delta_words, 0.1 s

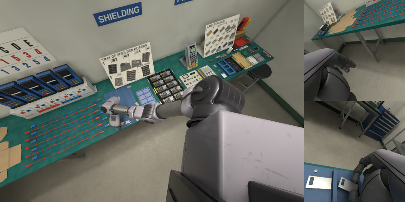R -258 892 196, 0 100 1, -6 1 -100, 5, tips 16 31 108, 22 60 110, 5 44 70, -11 40 62, -27 38 56. L -222 706 -375, 0 100 0, 97 0 -24, 96, tips 15 12 123, 26 -105 124, 5 -106 125, -16 -106 122, -40 -102 103. Base. Head -76 66. Camera 900, 0 91 41, 100 0 0

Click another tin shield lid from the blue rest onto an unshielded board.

R up 14 tipaway 0 close 5t501504499i500496498m500500498r500500498l500500499 E500500
